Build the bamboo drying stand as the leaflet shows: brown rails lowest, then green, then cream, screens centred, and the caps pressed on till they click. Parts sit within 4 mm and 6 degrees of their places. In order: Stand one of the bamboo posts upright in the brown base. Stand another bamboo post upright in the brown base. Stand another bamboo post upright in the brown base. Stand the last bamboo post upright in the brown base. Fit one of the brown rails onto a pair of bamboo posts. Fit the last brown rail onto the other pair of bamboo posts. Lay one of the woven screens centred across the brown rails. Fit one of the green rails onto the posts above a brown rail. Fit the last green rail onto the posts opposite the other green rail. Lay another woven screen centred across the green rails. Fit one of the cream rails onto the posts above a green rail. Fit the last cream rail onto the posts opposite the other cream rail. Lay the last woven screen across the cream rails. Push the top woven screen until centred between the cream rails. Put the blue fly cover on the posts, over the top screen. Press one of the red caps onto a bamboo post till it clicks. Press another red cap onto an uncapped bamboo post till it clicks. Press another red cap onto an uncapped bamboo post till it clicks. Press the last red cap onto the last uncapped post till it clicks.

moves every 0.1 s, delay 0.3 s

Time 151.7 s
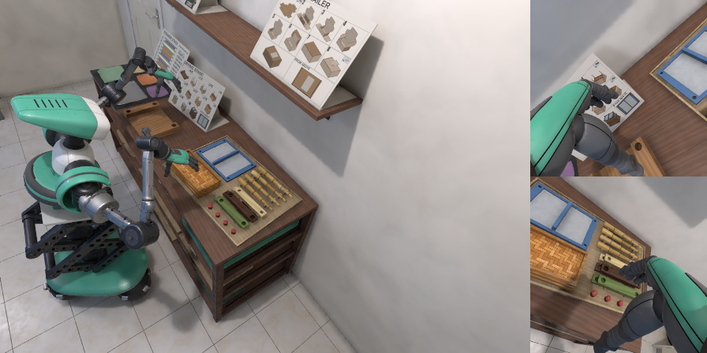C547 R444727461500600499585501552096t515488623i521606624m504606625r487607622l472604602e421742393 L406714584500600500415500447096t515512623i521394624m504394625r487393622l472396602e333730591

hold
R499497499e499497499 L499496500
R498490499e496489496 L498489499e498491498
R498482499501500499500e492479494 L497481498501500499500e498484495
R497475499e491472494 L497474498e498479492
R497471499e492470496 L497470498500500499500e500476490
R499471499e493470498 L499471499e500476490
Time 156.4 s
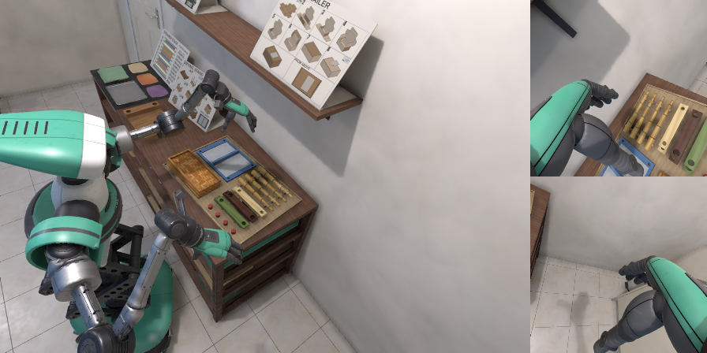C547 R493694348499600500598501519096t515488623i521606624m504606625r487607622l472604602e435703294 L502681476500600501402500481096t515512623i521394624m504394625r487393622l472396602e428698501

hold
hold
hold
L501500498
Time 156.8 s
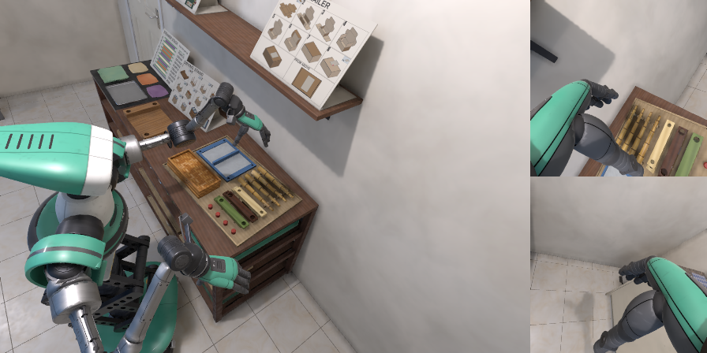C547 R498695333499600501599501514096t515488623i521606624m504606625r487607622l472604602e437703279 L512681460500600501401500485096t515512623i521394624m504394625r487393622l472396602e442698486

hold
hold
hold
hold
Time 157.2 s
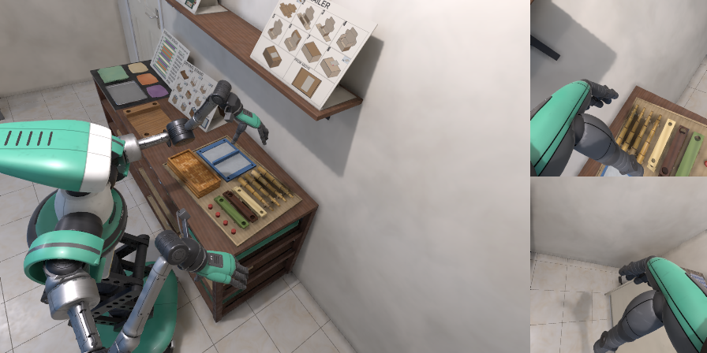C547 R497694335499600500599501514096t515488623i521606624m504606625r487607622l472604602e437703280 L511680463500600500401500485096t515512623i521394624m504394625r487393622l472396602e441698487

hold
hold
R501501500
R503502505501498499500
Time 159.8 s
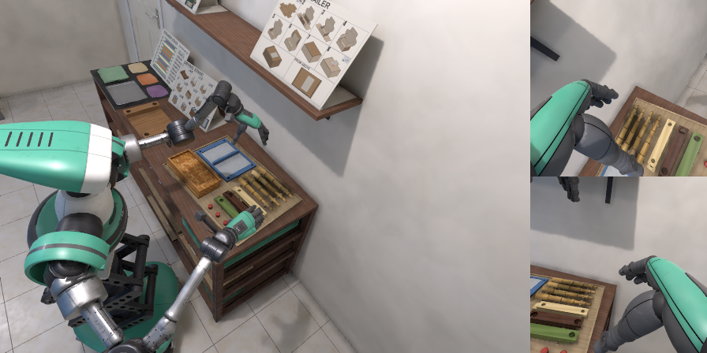C547 R509715398501577564578459548096t515488623i521606624m504606625r487607622l472604602e446720290 L511680462500600500401500485096t515512623i521394624m504394625r487393622l472396602e442698486

L527559528499482497500
L526571533500480496500
L523580536502479495500
L517585538503480494500
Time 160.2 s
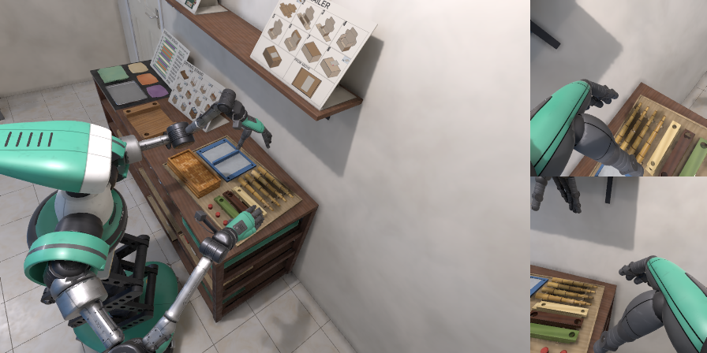C547 R509715398501577564578459548096t515488623i521606624m504606625r487607622l472604602e446720290 L516688466501600500403501476096t515512623i521394624m504394625r487393622l472396602e440705488

L509585537505482493500
L502581533506485493500
L496574527506489493500
L493562521506493494500
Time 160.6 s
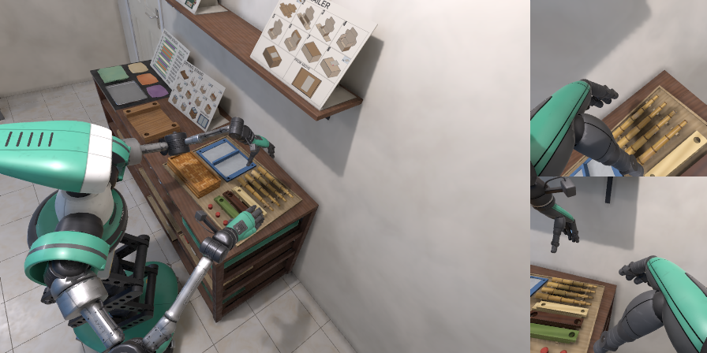C547 R509715398501577564578459548096t515488623i521606624m504606625r487607622l472604602e446720290 L527723482508600503416508447096t515512623i521394624m504394625r487393622l472396602e433722494

L491549515505496496500
L492533510503497497500
L495518505
hold
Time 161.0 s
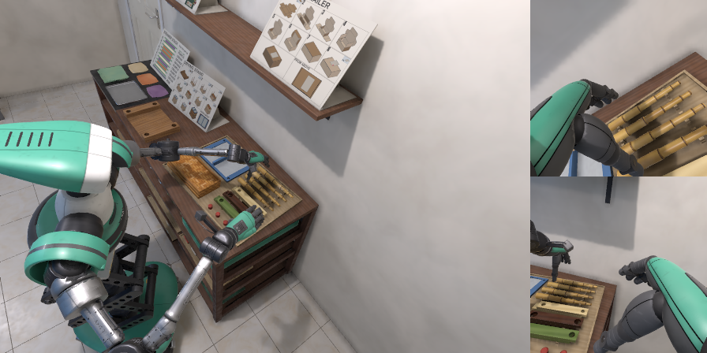C547 R509715398501577564578459548096t515488623i521606624m504606625r487607622l472604602e446720290 L526753494516598513427521435096t515512623i521394624m504394625r487393622l472396602e421737498

L500501500
L500500500
hold
Lt500497501i500503501m500504500r500504500l500503502
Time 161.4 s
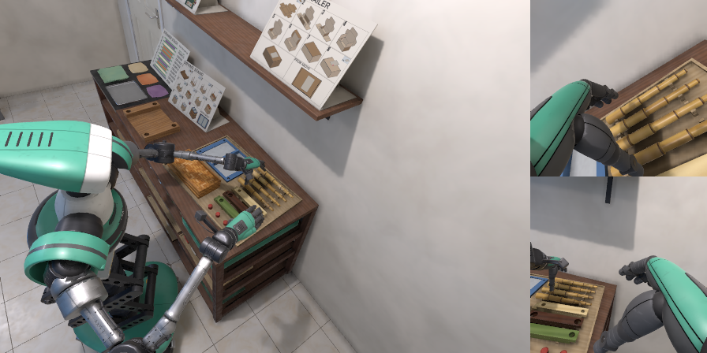C547 R509715398501577564578459548096t515488623i521606624m504606625r487607622l472604602e446720290 L524763497518597516429525434096t515512623i521394624m504394625r487393622l472396602e417740499

L500502500501500500500t500491501i500509501m500509500r500510500l500507504
L500505500t500488501i500511501m500512500r500512500l500509504
R500500500 L499508500t500488500i500512500m500512500r500512500l501509504
L499508501t500489500i500511500m500512500r500512500l501508503
L499507501t500488500i500511500m500512500r500512500l500509502
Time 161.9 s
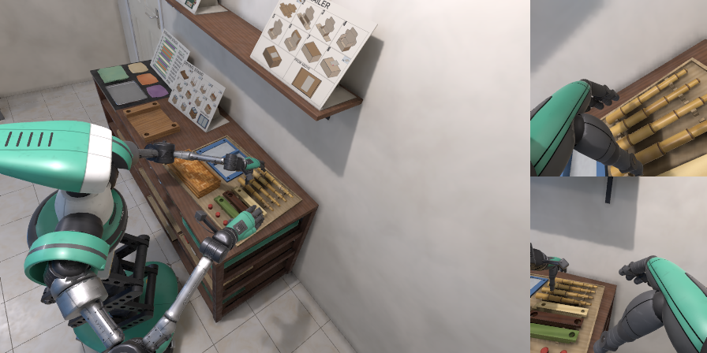C547 R509715398501577564578459548096t515488623i521606624m504606625r487607622l472604602e446720290 L524763497518597517429525434096t515509624i521398625m504398625r488398622l472398604e417740499

L499506500t500486500i500512500m500512500r500512500l500512502
L499506500t500488500i500511500m500512500r500512500l500514501
L500507500t500489500i500512500m500512500r500512500l500512500
L500507500t500491500i500507500m500510500r500505500l500509500
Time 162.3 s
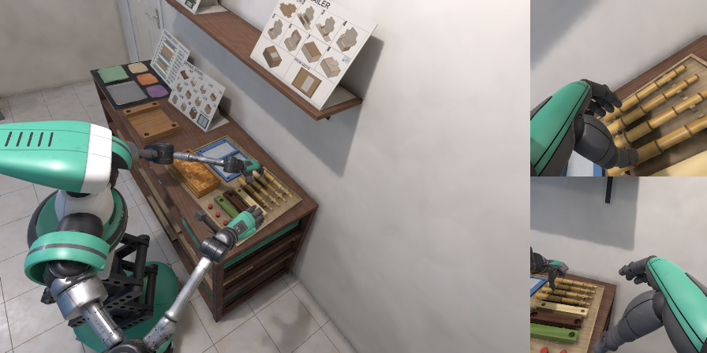C547 R509715398501577564578459548096t515488623i521606624m504606625r487607622l472604602e446720290 L524767497518597517429525434062t515492624i521415626m504415625r488415622l473412609e416741499

L499507500t500498500i500506500m500505500r500505500l500504500
L499507500500499501500t500497500i500504500m500503500r500503500l500502500
L499507500t500500499i500502500m500501500l500501500
L500507500t500494499i500503499m500502499
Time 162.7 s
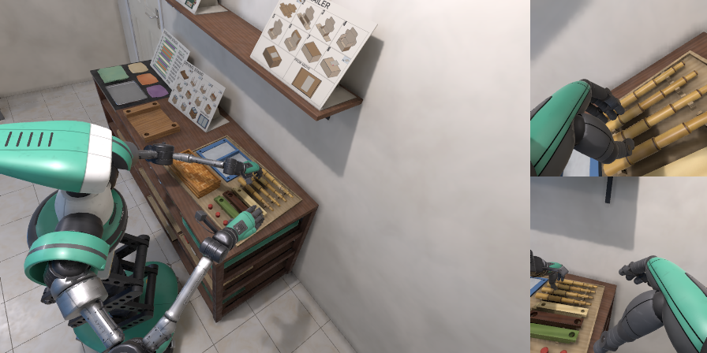C547 R509715398501577564578459548096t515488623i521606624m504606625r487607622l472604602e446720290 L524770497518597517429525434035t515479624i521428626m504429625r488427622l472427609e415742498

L500508500t500498500i500501500m500501500
L500507500t500496500i500503500m500501500
L499507500t500502500i500499500m500499500
L499507500t500501500i500499500
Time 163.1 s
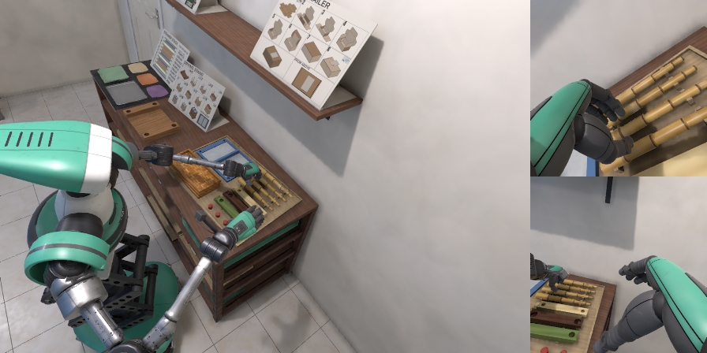C547 R509715398501577564578459548096t515488623i521606624m504606625r487607622l472604602e446720290 L524773498517597517429524434030t515476624i521431625m504431625r488430622l472428609e415743498

L499507500
L499507500
L499508500501500500500
L499510500e499500500
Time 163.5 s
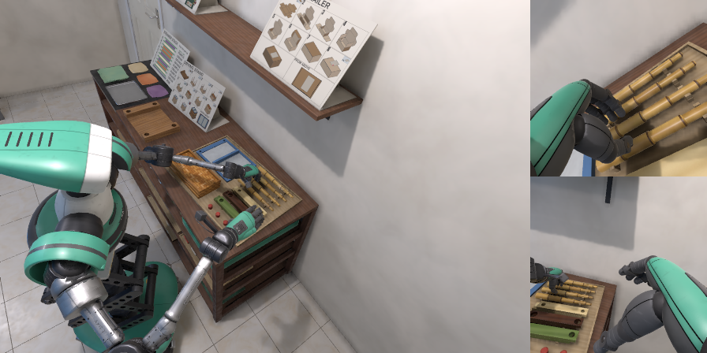C547 R509715398501577564578459548096t515488623i521606624m504606625r487607622l472604602e446720290 L524776498517597517429524434030t515476624i521431625m504430625r488430622l472428609e415744497

L500514500e499500499
L500521501
L499527500
L499525500
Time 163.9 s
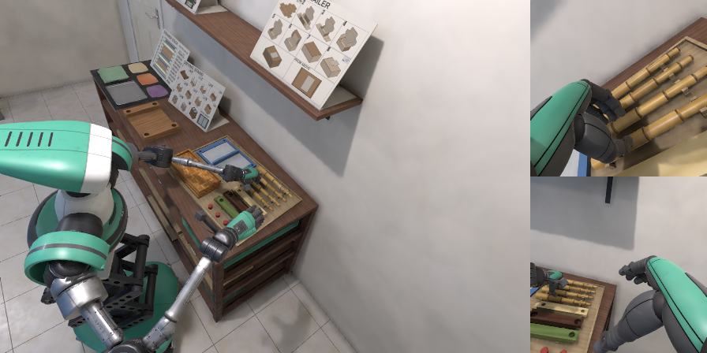C547 R509715398501577564578459548096t515488623i521606624m504606625r487607622l472604602e446720290 L523780498517597518429525434031t515476624i521431625m504430625r488430622l472428609e414745497

L500518500
L500509500
hold
hold
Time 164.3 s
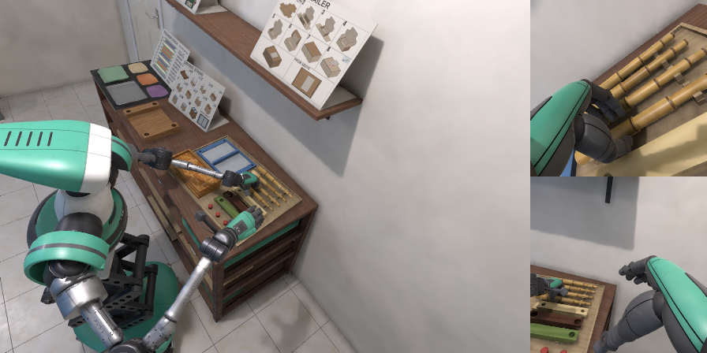C547 R509715398501577564578459548096t515488623i521606624m504606625r487607622l472604602e446720290 L523789498517597518429525434030t515476624i521431625m504430625r488430622l472428609e413747495

Lt500497500i500504500m500503500r500504500l500504500
Lt500496500i500505500m500504500r500505500l500505500
Li500505500r500505500l500505500
Lt500497500i500505500m500504500r500505500l500506500
Lt500497500i500505500m500504500r500505500l500506500
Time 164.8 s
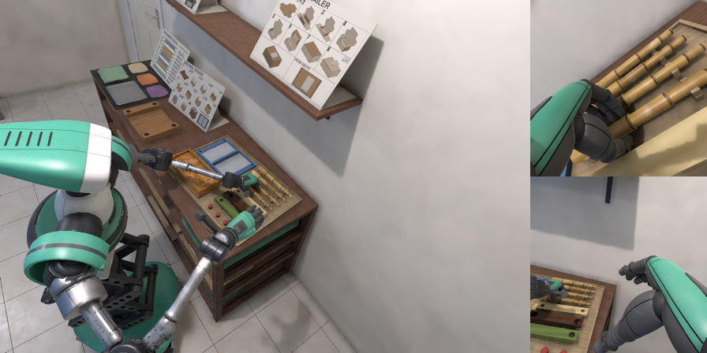C547 R509715398501577564578459548096t515488623i521606624m504606625r487607622l472604602e446720290 L523791498517597518429525434028t515475624i521433625m504432625r488432622l472430609e413747495

Lt500502500i500500499m500504500r500503500l500506500
Li500499499m500504500r500499500l500506500
Lt500497499i500503499m500499500r500501499l500503500
Lt500489498i500507499m500501499r500502499
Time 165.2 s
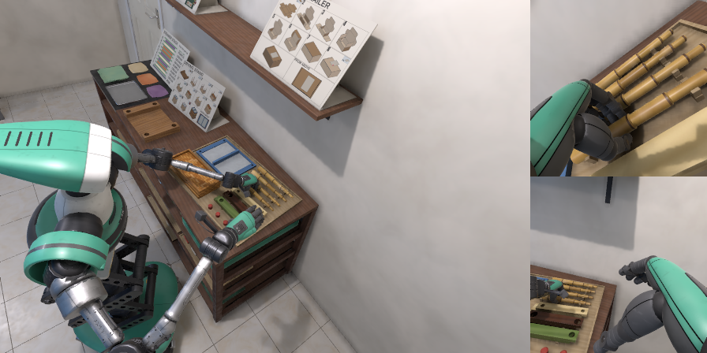C547 R509715398501577564578459548096t515488623i521606624m504606625r487607622l472604602e446720290 L523791498517597518429525434021t515473624i521437626m504436625r487437622l472437609e413747495

Lt501483496i500510498m500503498
Lt501482495i499510497
Li499510497l501501499
Lr500503499l501502499
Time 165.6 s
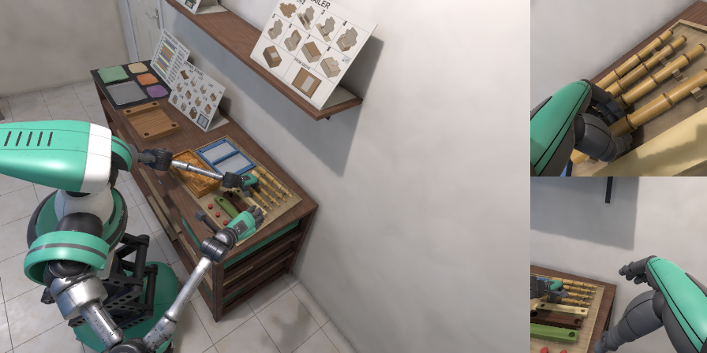C547 R509715398501577564578459548096t515488623i521606624m504606625r487607622l472604602e446720290 L523791498517597518429525434021t515473624i521438625m504437625r487437622l472441610e413747495

Li500511497m500504499
Ll500501500
L500497500
L500488500
L500476500
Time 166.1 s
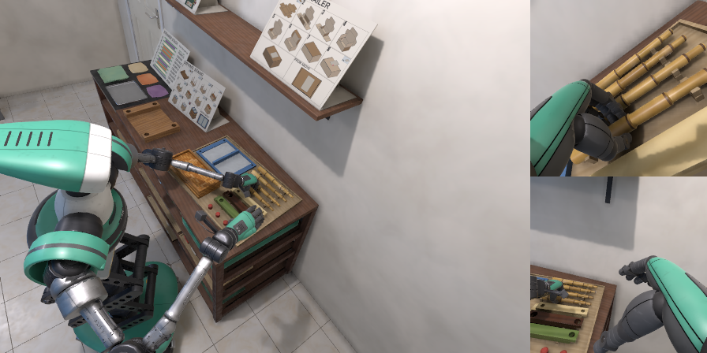C547 R509715398501577564578459548096t515488623i521606624m504606625r487607622l472604602e446720290 L523791498517597518429525434019t515471624i521438625m504437625r487437621l473441609e413747495

L500460500
L499449502498500499500
L497445506495500496500e497484517
L494450512491501493500
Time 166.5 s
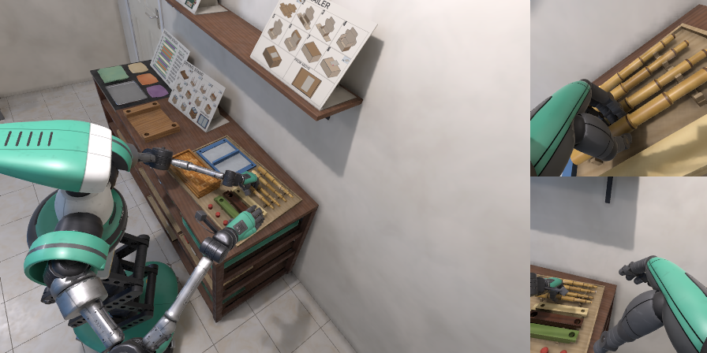C547 R509715398501577564578459548096t515488623i521606624m504606625r487607622l472604602e446720290 L523787498517597518429525434019t515472624i521438626m504437625r487438621l473442609e413746496

L492459517487502491500
L491467519484502490500
L491472519484502489500l499500500
L491476519484502488500
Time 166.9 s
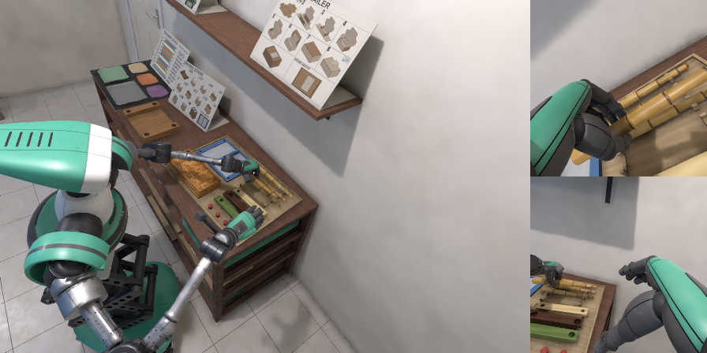C547 R509715398501577564578459548096t515488623i521606624m504606625r487607622l472604602e446720290 L523768499521597514430525433019t515472624i521438626m504437625r487438621l473442609e412741502

L491480518484502488500
L491484519484502488500
L491488519484502488500
L491493519484502488500
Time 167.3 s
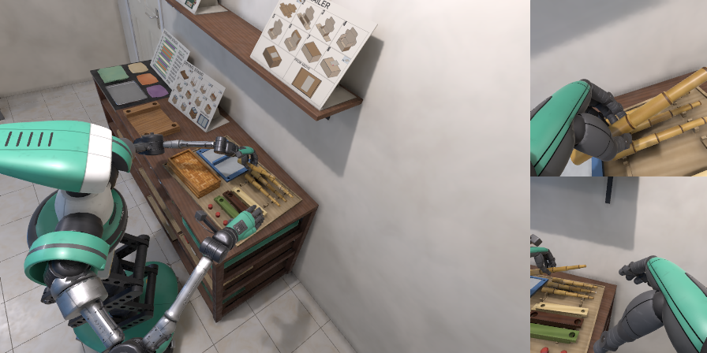C547 R509715398501577564578459548096t515488623i521606624m504606625r487607622l472604602e446720290 L519754507538592490432521430019t515472624i521438626m504437625r487438621l472442609e401737509

L491497518484502488500e474494507
L492500518483502489500e477495505
L492501519483502489500e480497503
L492502519484502488500e483501502
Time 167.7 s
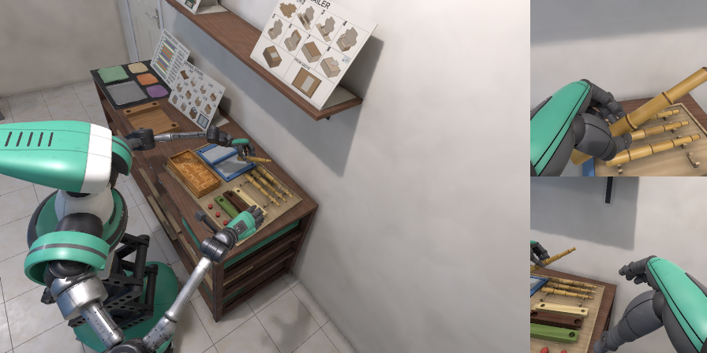C547 R509715398501577564578459548096t515488623i521606624m504606625r487607622l472604602e446720290 L516749514553579469433517427019t515472624i521438626m504437625r487438621l472442609e390735513

L492501519484501488500
L492502519484501488500i499512496
L492501520484501488500
L492501520484502488500
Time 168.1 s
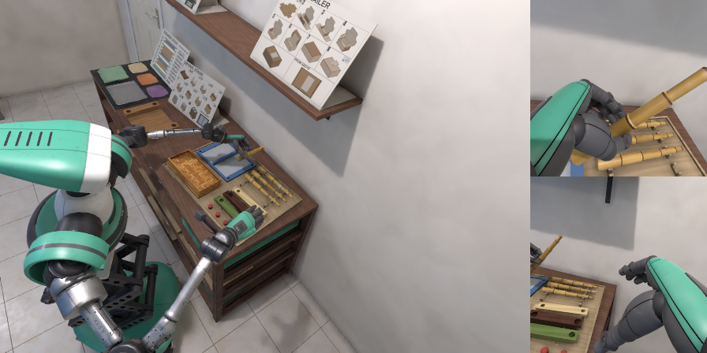C547 R509715398501577564578459548096t515488623i521606624m504606625r487607622l472604602e446720290 L513749521564560451433511426019t515472624i521438626m504437625r487438621l472442609e381734515

L492501519484502488500
L492501519484502488500
L492502519484502488500
L493502517485501488500
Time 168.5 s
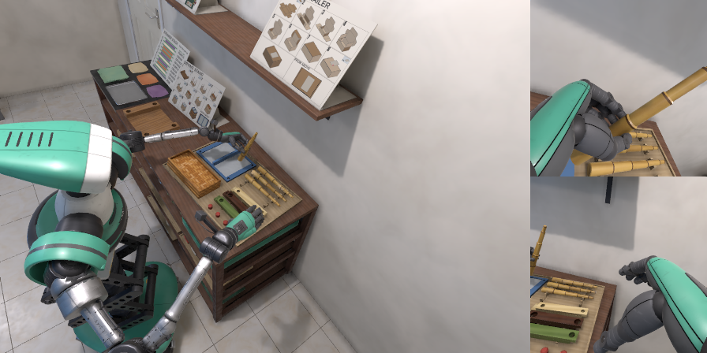C547 R509715398501577564578459548096t515488623i521606624m504606625r487607622l472604602e446720290 L509749528571536440434506426019t515472624i521438626m504437625r487438621l472442609e379741511

L495502513489501491500
L496500509493501494500
L498499505496500497500
L499500501
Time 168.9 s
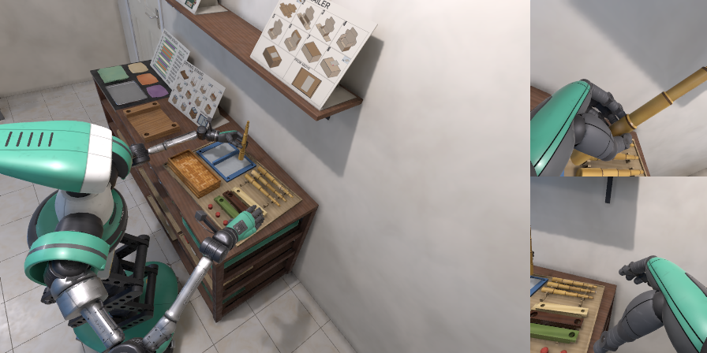C547 R509715398501577564578459548096t515488623i521606624m504606625r487607622l472604602e446720290 L506749535573509433432501426019t515472624i521438626m504437625r487438621l472442609e385753502

hold
hold
B500501501
B498505504
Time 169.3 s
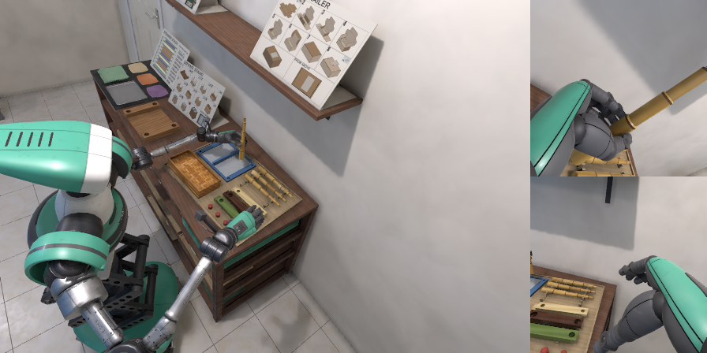C547 R509715398501577564578459548096t515488623i521606624m504606625r487607622l472604602e446720290 L505749537573500432432500427019t515472624i521438626m504437625r487438621l472442609e387755500

B494513510
B490523516
B487531522
B484537527
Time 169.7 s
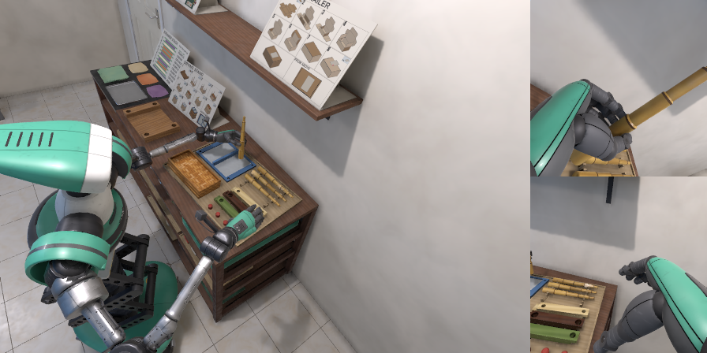C547 R509715399500577564578459548096t515488623i521606624m504606625r487607622l472604602e446720291 L504749539574500432432500426019t515472624i521438626m504437625r487438621l472442609e386755500

B481541531
B479544533
B479546535
B479546535
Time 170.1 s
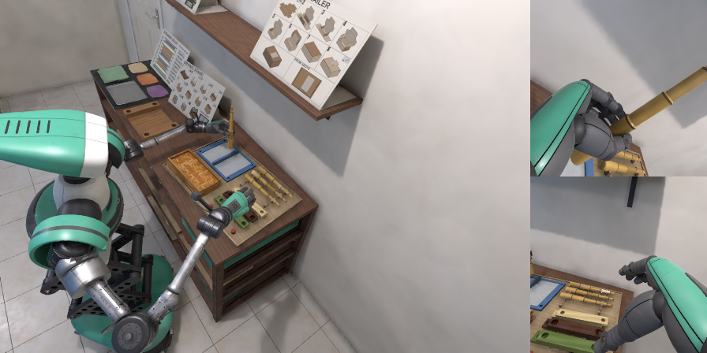C547 R501715418497577564575459552096t515488623i521606624m504606625r487607622l472604602e445720306 L489749557577500437437500423019t515472624i521438626m504437625r487438621l472442609e373755512

B480544533
B482540529
B485534525
Lt500484495i499513495r501502500l500499500 B488527520
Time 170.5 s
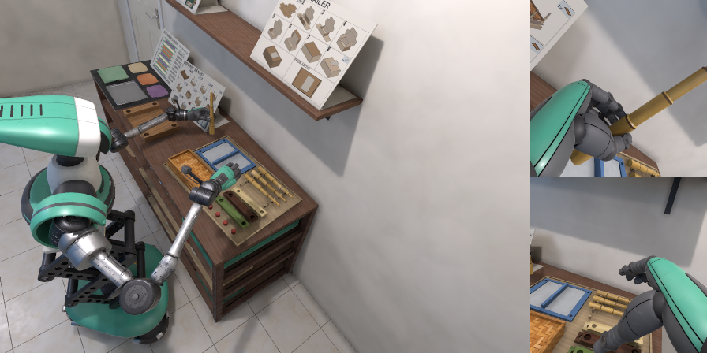C547 R487715447491577563569459559096t515488623i521606624m504606625r487607622l472604602e442720330 L461749584583500445445500417019t515472624i521438626m504437625r487438621l472442609e350755528

B492519515
B496511508
Ll501501500 B498506504
B498510507
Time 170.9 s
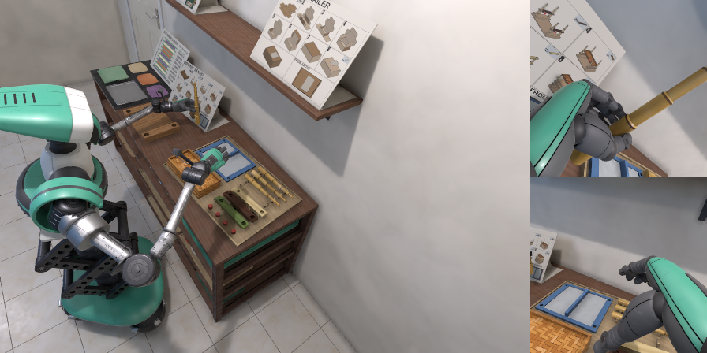C547 R472715470486577562564459565096t515488623i521606624m504606625r487607622l472604602e437720348 L436749604587500451451500413019t515472624i521439625m504438625r487438622l472441609e332755539

B497520514
B495530521
B494539526
B492545531
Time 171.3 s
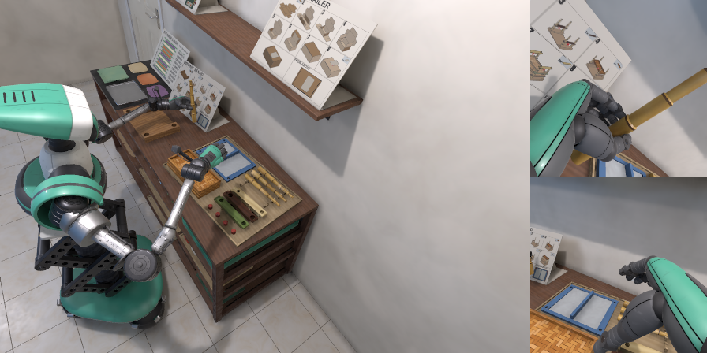C547 R470715474484576563563459566096t515488623i521606624m504606625r487607622l472604602e436720354 L431748608588501453453500412019t514472624i520439625m504438625r488438622l473442609e326755542

B491550535
B490551537
B491551536
B491549534
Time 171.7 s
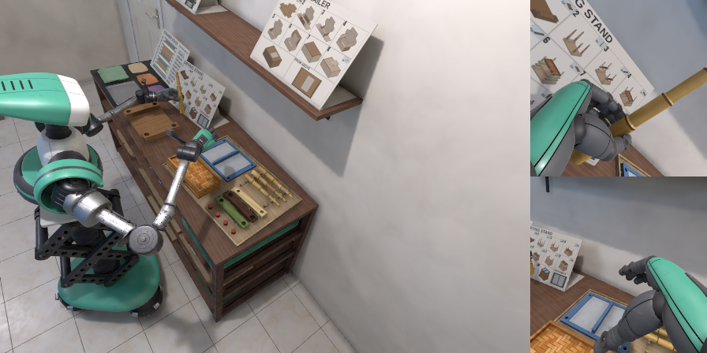C547 R457715500479577561558459571096t515488623i521606624m504606625r487607622l472604602e434720373 L407749630592500460460500408019t514472624i520439625m504438625r488438622l473442609e310755553

B492545531
B493538527
B495529521
Lt502483496m500502499 B497520514
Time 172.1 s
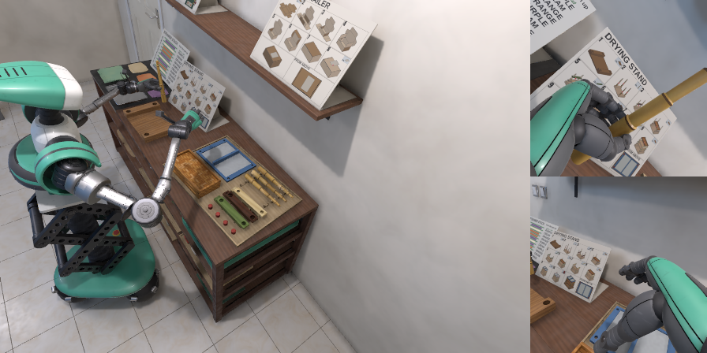C547 R437715528474577558550459576096t515488623i521606624m504606625r487607622l472604602e428720400 L375749653595500470470500405019t514472624i520439625m504438625r488438622l473442609e287755567

B499510507
hold
hold
hold
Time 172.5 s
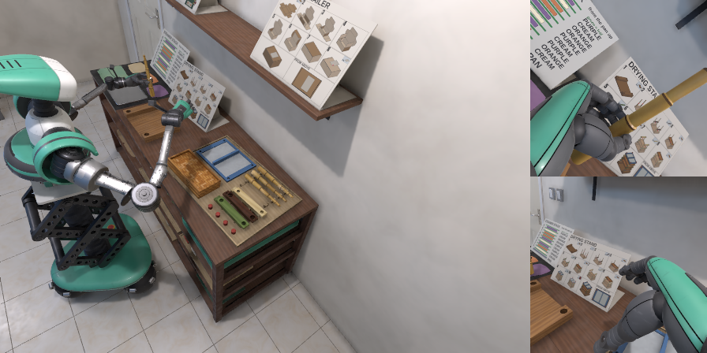C547 R426715543471577557546459579096t515488623i521606624m504606625r487607622l472604602e423720417 L356749663597500475475500403019t514472624i520439625m504438625r488438622l473442609e271755574

hold
hold
hold
hold
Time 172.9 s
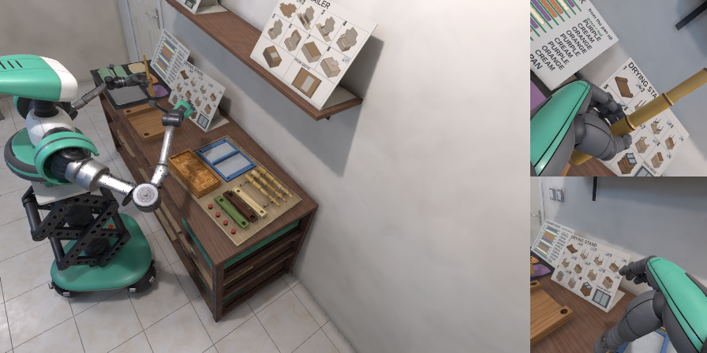C547 R426715542470577557546459579096t515488623i521606624m504606625r487607622l472604602e422720418 L357749663597500475475500403019t515472624i520439625m504438625r488438622l473442609e271755574

L502506499500500501500
L503515500
L505525501500501502500
L506530501500501503500
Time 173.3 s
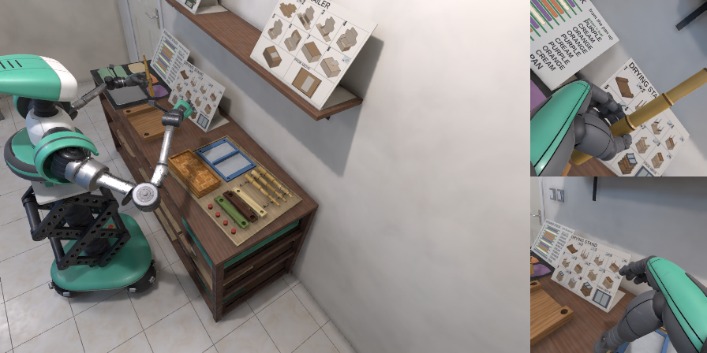C547 R426715543470577557546459579096t515488623i521606624m504606625r487607622l472604602e422720418 L357749663597500475475500403019t515472624i520439625m504438625r488438622l473442609e271755574

L504526501
L501519500
L499509500
hold
